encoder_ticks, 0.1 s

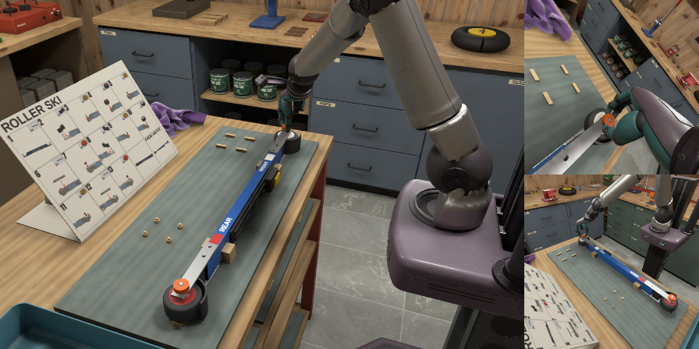R joints 6 33 -34 105 -5 15 38, 486 -316 91, 0 1 -100, 46 -89 -1, 19, tips 15 29 124, 24 63 125, 6 64 125, -10 43 56, -22 42 51. Torso joints 680. Base. Camera 176 784 676, 27 -79 -55, -94 -33 1
2112,2425,1667,3239,1987,2218,2482,19,15,29,124,24,63,125,6,64,125,-10,43,56,-22,42,51,680,0,0,2048

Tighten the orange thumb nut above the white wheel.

1940,2554,1475,3153,2035,2425,2793,4,16,41,121,23,57,123,6,57,122,-10,42,56,-21,41,51,680,0,0,2048
